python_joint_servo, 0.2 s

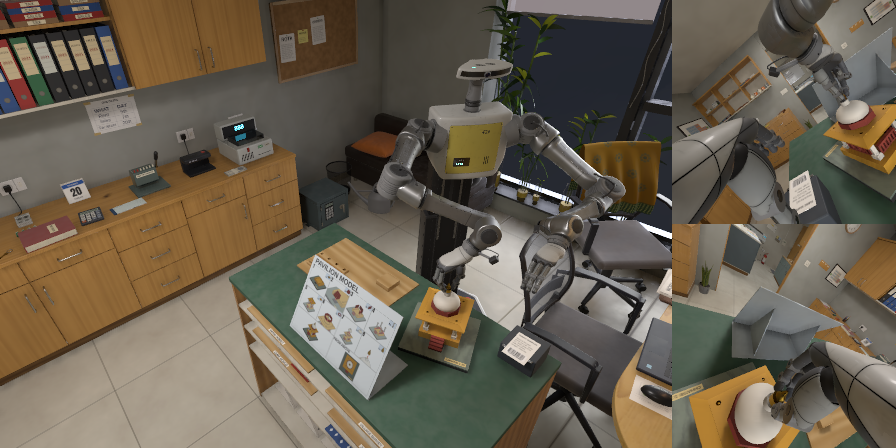R joints 80 44 -89 97 74 -106 161, 665 -238 220, 0 0 -100, -3 -100 0, 12, tips 16 36 134, 26 66 135, 7 62 135, -11 46 63. L joints 49 44 -61 105 32 -32 36, 697 31 232, 28 -31 -91, -62 67 -42, 104, tips 9 10 133, 25 -112 135, 6 -113 135, -11 -113 131. Torso joints 912. Base. Camera 1665 -641 1183, -83 3 -56, 7 100 -5
right.servo_j([1.392, 0.771, -1.548, 1.687, 1.297, -1.854, 2.803])
right.gripper.move(0.012)
right.move_thumb(0.016, 0.036, 0.134)
right.move_index(0.026, 0.066, 0.135)
right.move_middle(0.007, 0.062, 0.135)
right.move_ring(-0.011, 0.046, 0.063)
left.servo_j([0.858, 0.763, -1.071, 1.834, 0.560, -0.567, 0.629])
left.gripper.move(0.104)
left.move_thumb(0.009, 0.010, 0.133)
left.move_index(0.025, -0.112, 0.135)
left.move_middle(0.006, -0.113, 0.135)
left.move_ring(-0.011, -0.113, 0.131)
torso.move(0.912)
base.move(0.000, 0.000, 0.000)

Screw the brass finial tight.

right.servo_j([1.394, 0.769, -1.549, 1.682, 1.299, -1.856, 2.796])
right.gripper.move(0.000)
right.move_thumb(0.017, 0.042, 0.133)
right.move_index(0.025, 0.062, 0.134)
right.move_middle(0.007, 0.062, 0.134)
right.move_ring(-0.011, 0.046, 0.062)
left.servo_j([0.858, 0.763, -1.071, 1.833, 0.561, -0.565, 0.629])
